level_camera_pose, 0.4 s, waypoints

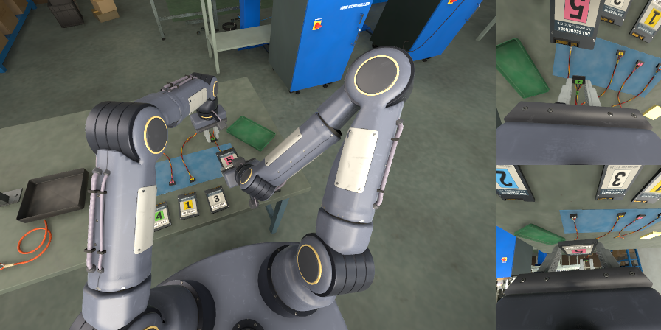R -48 603 395, -33 67 66, -90 0 -44, 69. L -132 593 521, -3 100 5, -87 0 -50, 23. Camera 744, 0 83 55, 100 0 0
R488651349467567566410500456069 L467648380497600505413500450023

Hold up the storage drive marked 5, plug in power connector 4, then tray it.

R483640352460565565414500448059 L470638380495600507415500448000
